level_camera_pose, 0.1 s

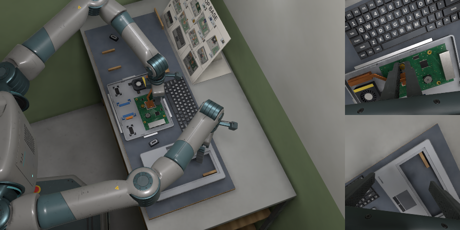R 143 1539 703, 0 100 0, -35 0 -94, 128. L -47 1624 949, -1 100 0, 13 0 -99, 12. Base. Camera 2510, 1 88 48, 100 -1 0
R536885426500600500465500406128 L488906487499600500513500401012 B500500500

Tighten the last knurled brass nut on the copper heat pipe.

L488906487499600500512500401000
